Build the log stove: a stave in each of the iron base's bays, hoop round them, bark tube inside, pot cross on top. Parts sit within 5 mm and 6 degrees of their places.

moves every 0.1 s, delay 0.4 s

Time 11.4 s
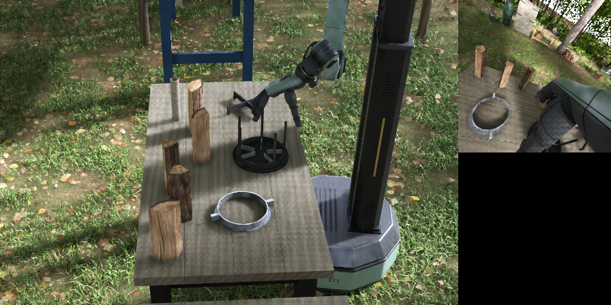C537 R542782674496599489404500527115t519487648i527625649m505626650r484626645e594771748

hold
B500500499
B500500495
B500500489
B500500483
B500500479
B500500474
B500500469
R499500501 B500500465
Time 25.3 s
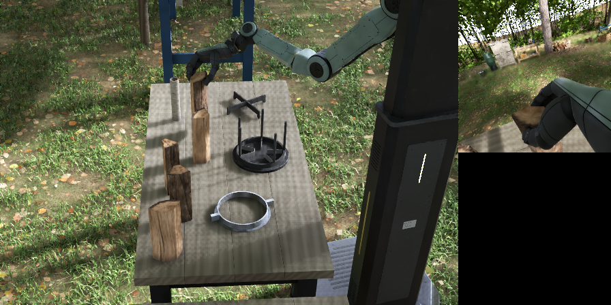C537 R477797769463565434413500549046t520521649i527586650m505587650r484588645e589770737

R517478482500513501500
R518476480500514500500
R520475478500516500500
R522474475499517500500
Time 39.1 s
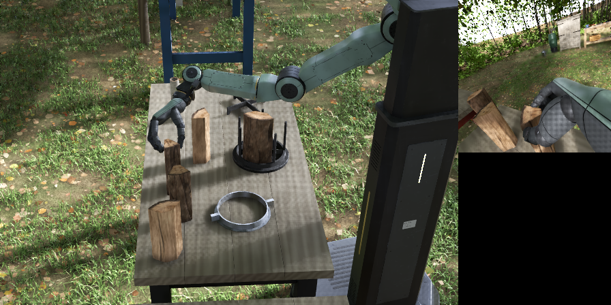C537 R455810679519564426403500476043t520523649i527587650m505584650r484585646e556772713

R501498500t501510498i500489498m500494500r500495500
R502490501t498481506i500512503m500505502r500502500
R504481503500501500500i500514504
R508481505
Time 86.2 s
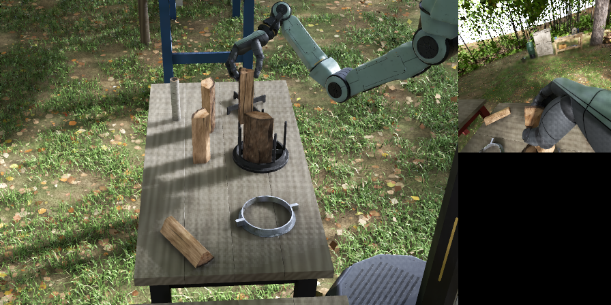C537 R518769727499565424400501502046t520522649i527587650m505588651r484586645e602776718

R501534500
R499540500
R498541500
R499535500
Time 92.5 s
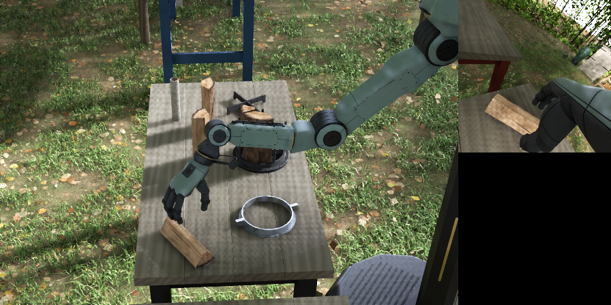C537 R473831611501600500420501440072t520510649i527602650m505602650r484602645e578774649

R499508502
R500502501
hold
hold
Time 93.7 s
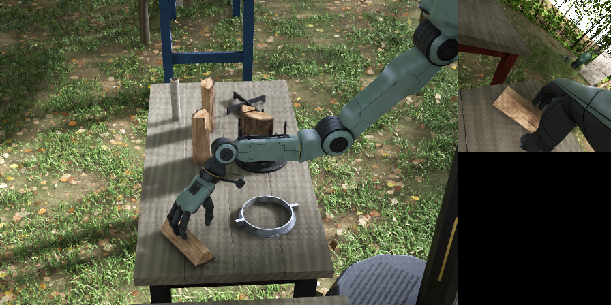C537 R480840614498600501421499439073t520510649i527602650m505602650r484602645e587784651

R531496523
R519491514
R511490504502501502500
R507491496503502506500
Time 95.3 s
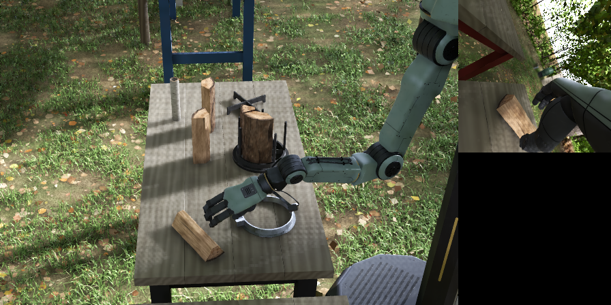C537 R500829609450582529423473442072t520510649i527602650m505602650r484602645e626805650

R493501502497500495500t500505500i500498500m500497500r500497500
R485503505494500490500t500508500i500494500m500493500r500493500
R478504507492500486500t500511500i500491500m500490500r500490500
R473505508490500483500t500511500i500489500m500489500r500489500
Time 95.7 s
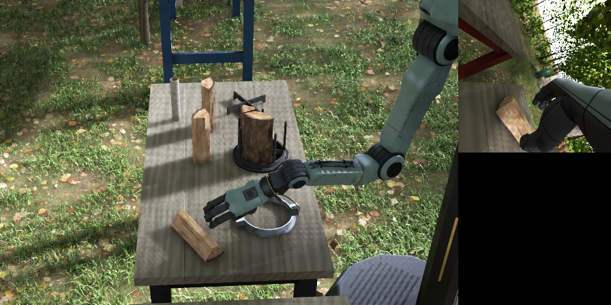C537 R500829608448580529423472442072t520510649i527602650m505602650r484602645e626805650

R471504509489499481500t500510500i500489500m500489500r500489500
R472504509489498481500t500509500i500489500m500489500r500489500
R475504508491498482500t500509500i500489500m500489500r500489500
R478505508492498484500t500509500i500494500m500495500r500495500
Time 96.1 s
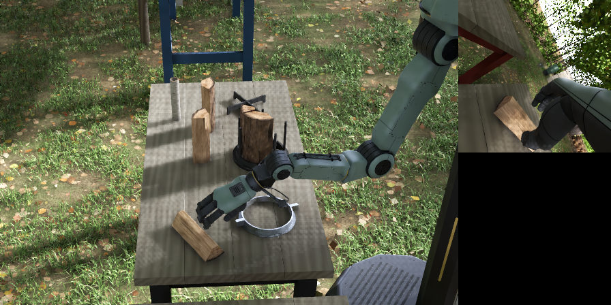C537 R491832610466592519418481445053t520520649i527593650m505592650r484592645e612800648

R483507506494498489500t500503500i500494500m500495500r500495500
R490509504496498493500t499504500r500498500
R496506501t500503499i500496499m500498500
Rt500501500i500499500m500499500
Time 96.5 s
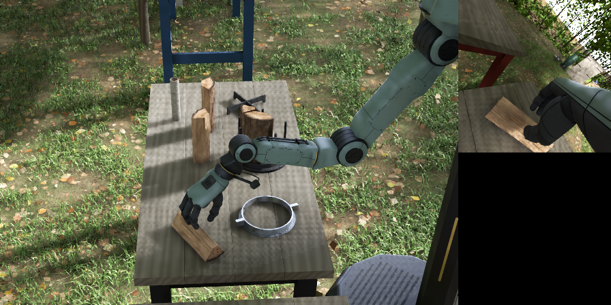C537 R481834613493600505417497444029t520531649i527580650m505580650r484580645e591787650

Rt500501500
hold
R500501501
R500505501
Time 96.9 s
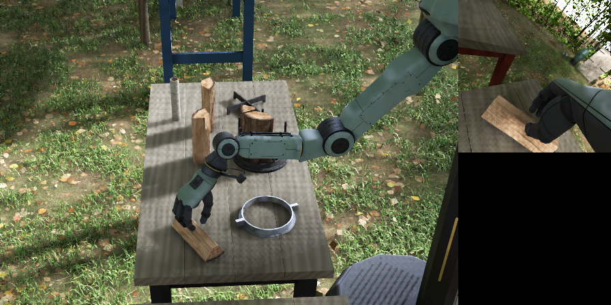C537 R479837614499600501418500443022t520535648i527576650m505577650r484578645e585783651

R501509501499501502500
R502511501496500506500
R503512502493500509500
R503513503492500512500
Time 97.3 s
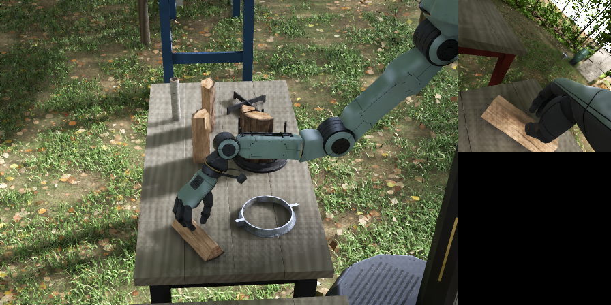C537 R479838614499600501418500443023t520535649i527577650m505577650r484578645e586783651

R504513502491500513500
R506511503490500513500
R507510505490500514500t500503500i500498499
R508509505490500514500
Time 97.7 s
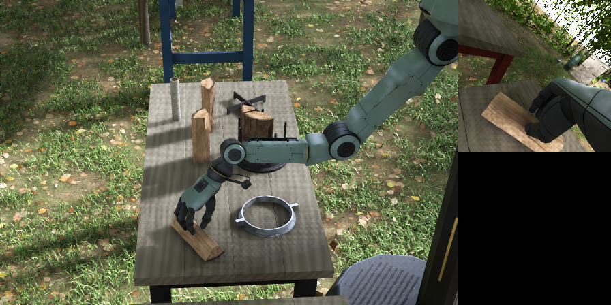C537 R479843615486599493419484443024t519534649i527577650m505577650r484578645e593790654

R509508505489500514500i500495499m500496499
R510508506490500513500t501504500i500495499m500495499r500498500
R511506507491500512500t501505499i500494498
R512505507492500511500m500494498
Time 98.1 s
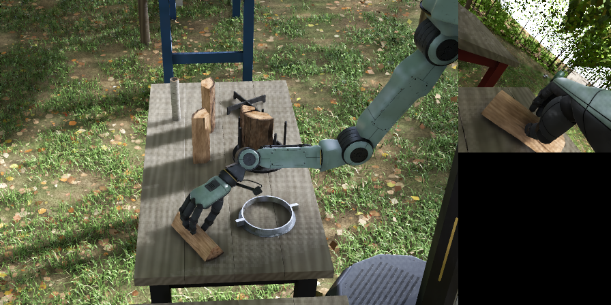C537 R481843616465591478425459448028t519533649i527580651m505580651r484579646e606798658

R512503508492500510500i499494498r501498499
R512502508492500510500t501505498i499493498m501493497
R514503510495500507500i499493499
R517504512i500496499m501495498
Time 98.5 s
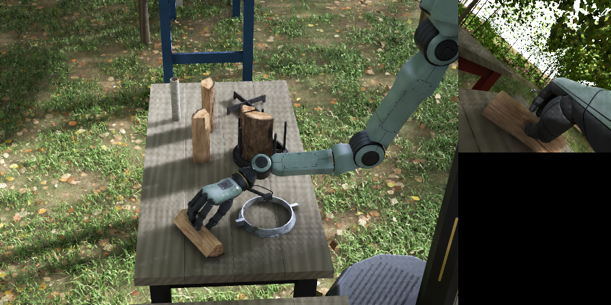C537 R485843618448579467435439455027t519534649i528580650m505580651r483578646e615802661

R519505513i500498499m500497499
R519507513t500504500i500498499
R521507515t500503500
R525506517
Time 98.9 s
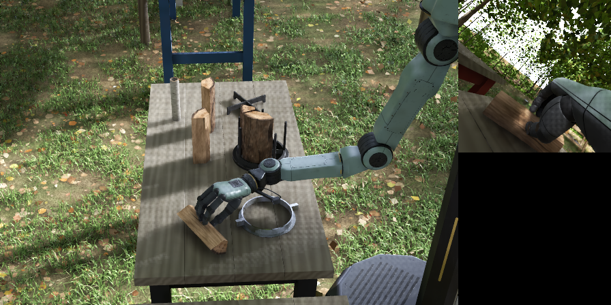C537 R490842623440570461443429460021t520538647i527578650m506579650r484577645e623805663

R527498519501499497500t500502500i500499500
R529487520504499494500t499494501i500502501m500501501r499501500
R527478518506500491500
R521472514507500490500
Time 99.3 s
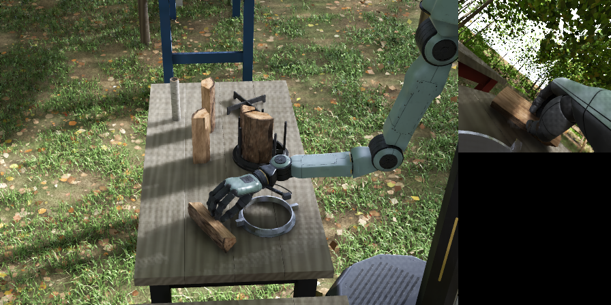C537 R500843630440570462442429460015t520541647i527575649m505576649r484576645e633808664

R513477510505500492500
R505489505
hold
hold
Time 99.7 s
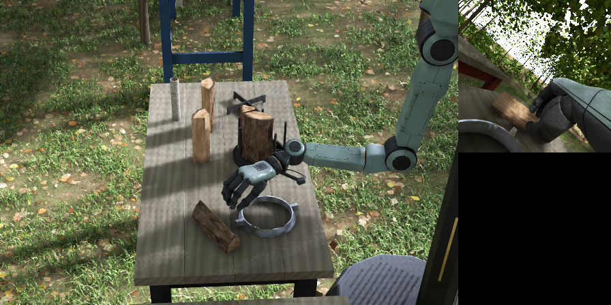C537 R512835637449579467435439454021t519536648i527577650m505577650r484577645e644809664

R498499493504501500500t500498500i500502500m500503500r500503500
R496499485509503500500t500494500i500506500m500506500r500506500
R495499479512504501500t500491500i500509500m500509500r500509500
R495499476513504501500t500489500i500511500m500511500r500511500
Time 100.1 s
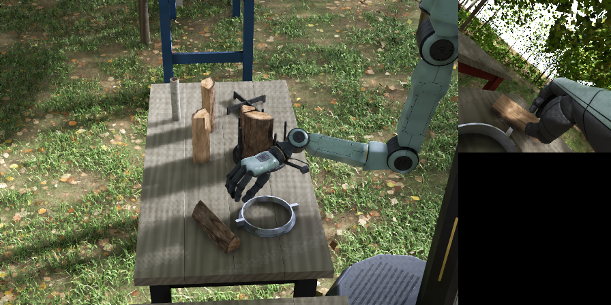C537 R514832639451582468433442454022t519535648i527577650m505577650r483577645e644809664

R494498476513505501500t500489500i500511500m500511500r500511500
R494498477513505501500t500488500i500511500m500511500r500511500
R494498478513505501500t500489500i500510500m500510500r500510500
R494498478513506501500m500507500
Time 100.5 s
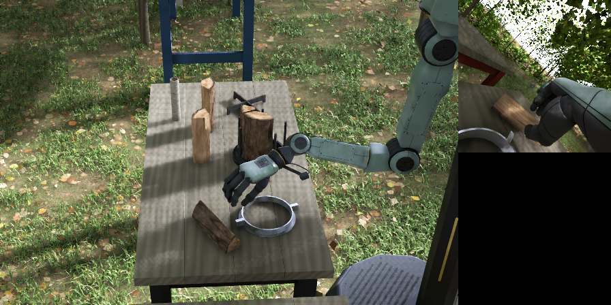C537 R511832631450585485430450448039t519527648i527586650m505586650r483586645e644809663

R494499478513506501500i500504500
R494499478513506501500
R494500478513506500500
R494499480512506500500
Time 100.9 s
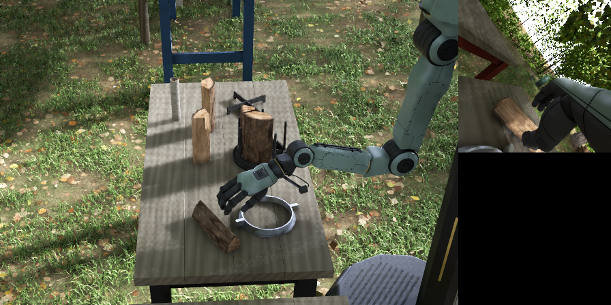C537 R508832622449586507426460446065t519514648i527598650m505598650r483599645e640809660

R496499485509505500500
R498499491505503500500
R499499497
hold
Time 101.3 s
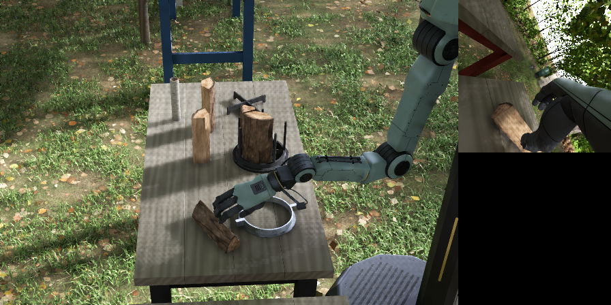C537 R506831613450582528421470446067t519513648i527600650m505599650r483600645e633807653

hold
hold
R498510501
R495520503
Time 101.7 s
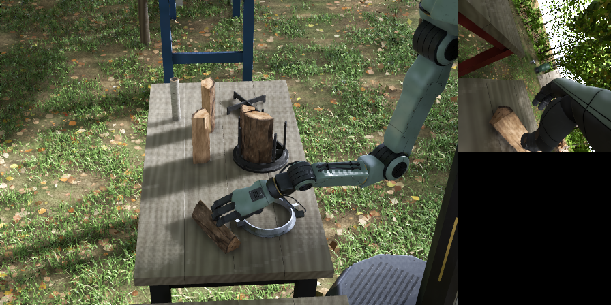C537 R505831611451581533420473447067t519513648i527600650m505599650r483600645e631807651

R493525505
R493526505
R496524503
R498519501
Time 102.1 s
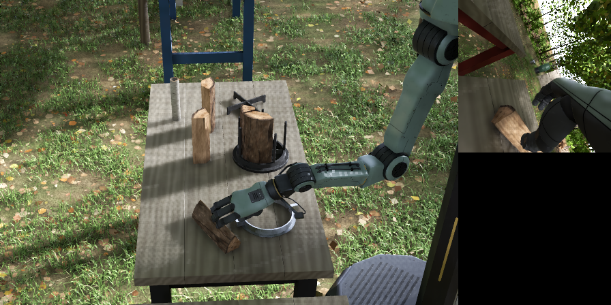C537 R504835611451581533420473447067t519513648i527600650m505599650r483600645e630807651

R500515501
R500512500
R500507500
hold
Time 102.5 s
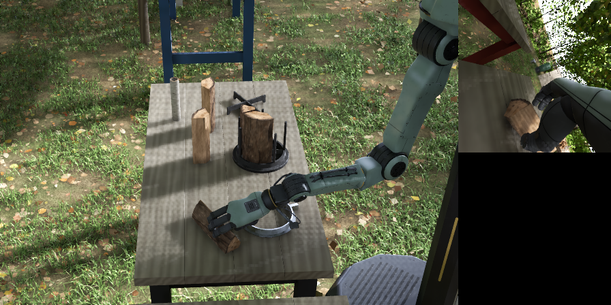C537 R502846613451581533420473447067t519513648i527600650m505599650r483600645e630806652

R501500500
hold
R500500500t500503500i500498500m500498500r500498500
Rt500507500i500494500m500495500r500495500
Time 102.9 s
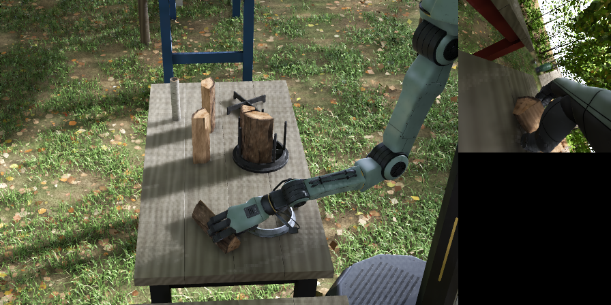C537 R502849613451581533420473447067t519513648i527600650m505599650r483600645e630806652

Rt500510500i500491500m500491500r500491500
Rt500511500i500489500m500490500r500489500
Rt500510500i500489500m500489500r500489500
Rt500497500i500501500m500489500r500490500
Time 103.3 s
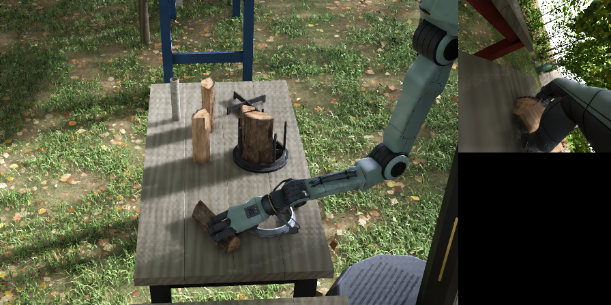C537 R502849613451581533420473447063t519515648i527598650m505598650r483598645e630806652

Rt501509499i500495499m500499499r500499500
Rt502522496i500490498m500498498
Rt503532492i500485497m500497497
Rt502529493m500494498
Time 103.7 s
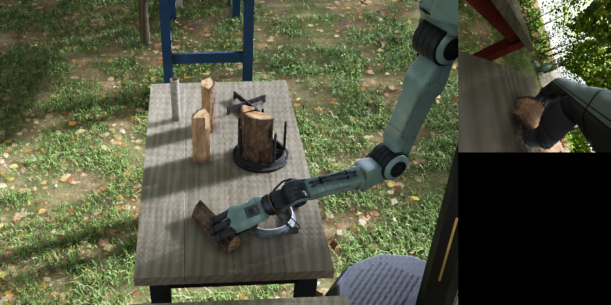C537 R502849613451581533420473447050t519520649i527591650m505588651r483585645e630806652

Rt502529493i500481497m500490498r500497500
Rt502527494
hold
R500499500r501496499
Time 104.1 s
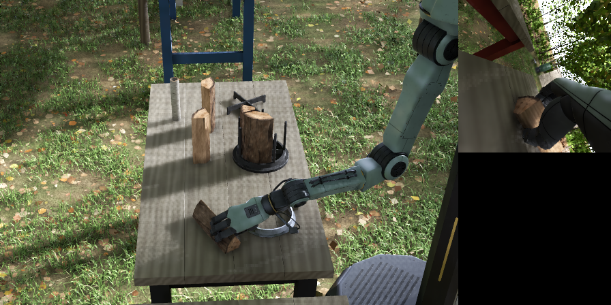C537 R502849613451581533420473447048t520524648i527592650m505590650r483587645e630806652

R499492501496500497500
R497483503491500494500
R496475505487500491500
R497470505483500489500t500529493r500498500
R496467506480500487500
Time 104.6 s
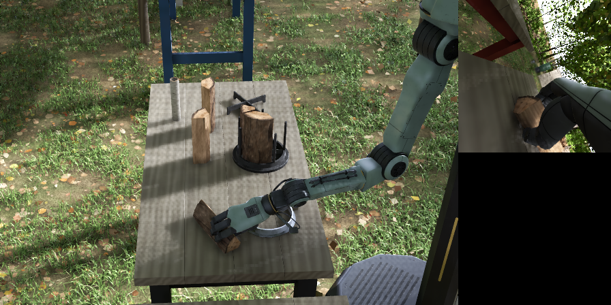C537 R502849613452581532419473447047t520523648i527591650m505589650r484584645e630806652

R495467507479500485500
R493468509478500485500
R493471511478500485500
R492475512478500485500
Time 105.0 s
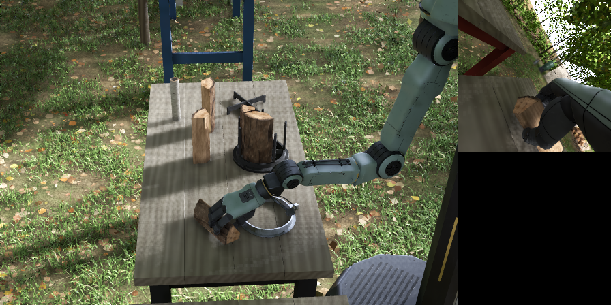C537 R501838614464593512416473454047t520523648i528591650m505589650r484584645e624805654

R492479512478500485500
R492483512478500485500
R491486513478501485500
R491490513478501485500
